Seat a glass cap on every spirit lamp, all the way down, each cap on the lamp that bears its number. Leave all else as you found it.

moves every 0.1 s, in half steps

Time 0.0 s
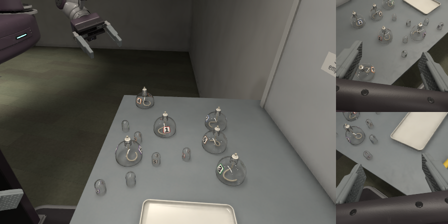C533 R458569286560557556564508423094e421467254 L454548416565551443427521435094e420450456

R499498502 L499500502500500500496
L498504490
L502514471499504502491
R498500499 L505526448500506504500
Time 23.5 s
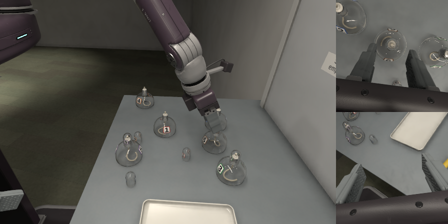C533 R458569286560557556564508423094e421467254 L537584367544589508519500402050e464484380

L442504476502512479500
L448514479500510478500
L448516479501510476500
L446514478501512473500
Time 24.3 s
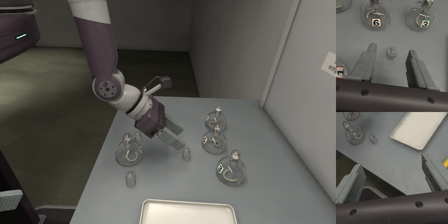C533 R458569286560557556564508423094e421467254 L513590356573568501502500400050e452485367

L480506494501504489500
L491502500500502496500
hold
hold
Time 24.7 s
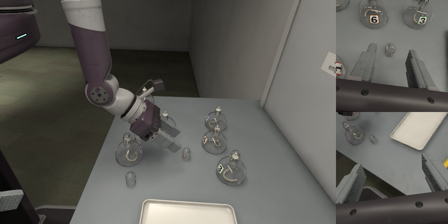C533 R458569286560557556564508423094e421467254 L511591355577564500500500400050e451487366

hold
L511514501
L524530501
L533540502
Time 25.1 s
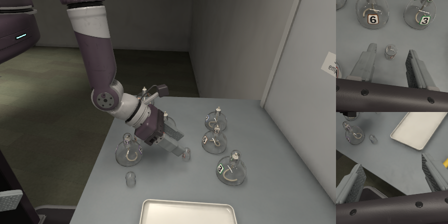C533 R458569286560557556564508423094e421467254 L515595355577564500500500400050e452490366

L533542502
L527536501
L519526503
L511512501
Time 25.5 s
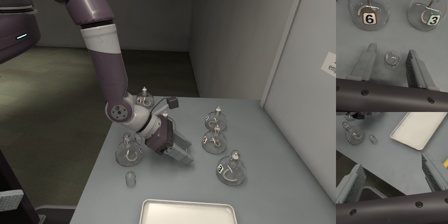C533 R458569286560557556564508423094e421467254 L520602355577564500500501400050e454500368

hold
hold
L497498501500500500460
L499498502500500500460
L499498502500500500461
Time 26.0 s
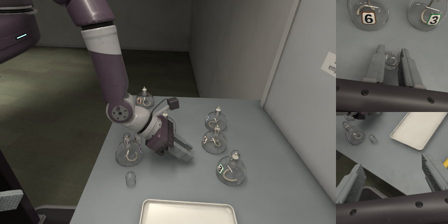C533 R458569286560557556564508423094e421467254 L520602355577564500500500400023e454501368

hold
L496494503
L496478503
L495458504
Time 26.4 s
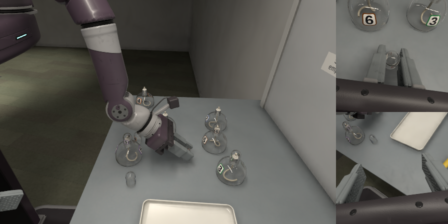C533 R458569286560557556564508423094e421467254 L520601355577564500500500400023e454499368

L482440517500494500500
L463430535500486500500
L443440552500478500500
Re501500498 L431456563500472500500e464450504
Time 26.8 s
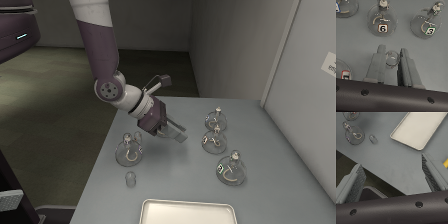C533 R458569286560557556564508423094e421467254 L515589359576564504505500400023e452484368

Re502500496 L424462571501470498500e448462513
Re502500496 L426464572503470499500e443466518
Re502500496 L431468567502472501500e448468518
L438472558502474501500e458474516
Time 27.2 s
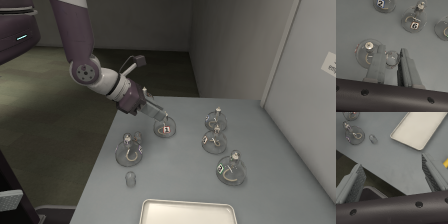C533 R458569286560557556564508423094e422467253 L498580375574564521527500404023e441476372

Re501500498 L454480544502480501500e468482510
L472488528502488501500e483490507
L485494515e489496503
hold
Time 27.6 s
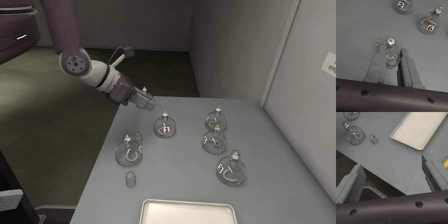C533 R458569286560557556564508423094e422467253 L491578381571564528536500407023e436473374

L496498503500498500500
hold
hold
hold
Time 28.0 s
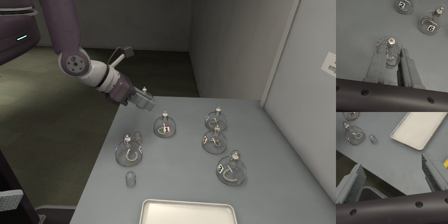C533 R458569286560557556564508423094e422467253 L491578381571564529537501407023e436473374

L519502510
L540504519
L553506524
L557508525
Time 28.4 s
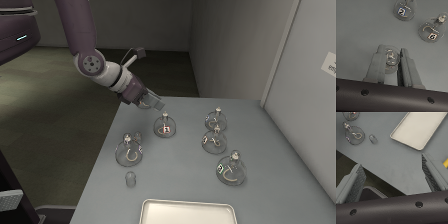C533 R458569286560557556564508423094e422467253 L500579384571564529537501407023e440475377

L543516518
L522524509
L507528504
L499526502
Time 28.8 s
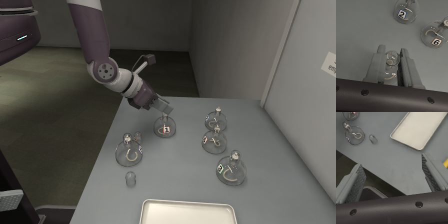C533 R458569286560557556564508423094e422467253 L504585386571564529537501407023e444481379

L496524503
L496522503
L499522502
L497520501
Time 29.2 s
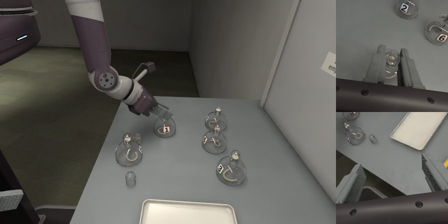C533 R458569286560557556564508423094e422467253 L504589386571564529537501407023e445486379

L497510501
hold
L496504503
hold
L496504503500500500527
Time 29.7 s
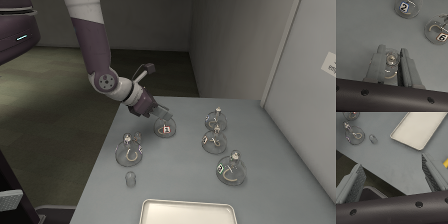C533 R458569286560557556564508423094e422467253 L505590386571564529537500407023e445487379

hold
hold
L499498502
L497494501
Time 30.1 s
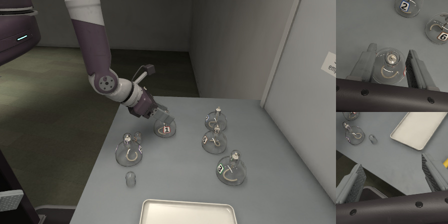C533 R458569286560557556564508423094e422467253 L504591386571564529537501407050e445488379

L491478500
L481458492
L470446471500504500500
L459442449500508500500
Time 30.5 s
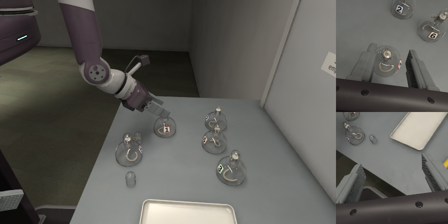C533 R458569286560557556564508423094e422467253 L500582381572564527535500406050e442480377

L452456427500510500500
L454472412500512500500
L453480405501514498500
L451480404501514498500
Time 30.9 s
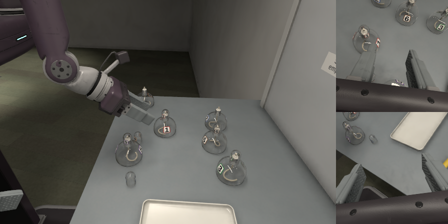C533 R458569286560557556564508423094e422467253 L490576362575563521526501404050e432474367

L450486406500514500500
L450496406500514500500
L452518407498514499500
L454540415498512499500
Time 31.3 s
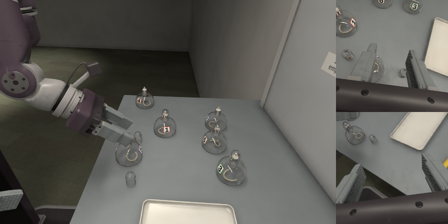C533 R458569286560557556564508423094e422467253 L481576344577563514518500402050e423475357

L462558435500510500500
L472564451500508500500
L481552467
L487534482497504501500
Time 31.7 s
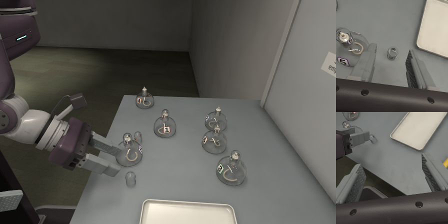C533 R458569286560557556564508423094e422466253 L475589332577562511513501401050e419488349

L493516492
hold
hold
hold
L512514504
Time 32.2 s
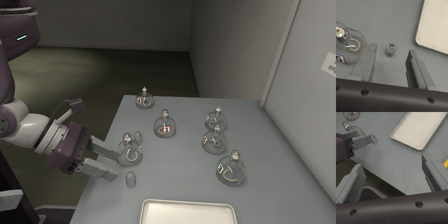C533 R458569286560557556564508423094e422467253 L475590332577563510512500401050e418490349

L525532504
L531542505
L533542506
L528536506
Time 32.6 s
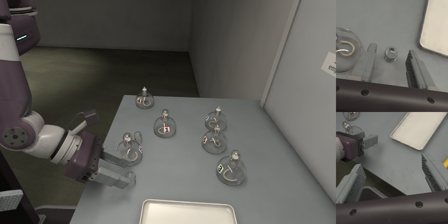C533 R458569286560557556564508423094e422466253 L481598332577563510513500401050e423498350

L520528504
L512514504
hold
hold
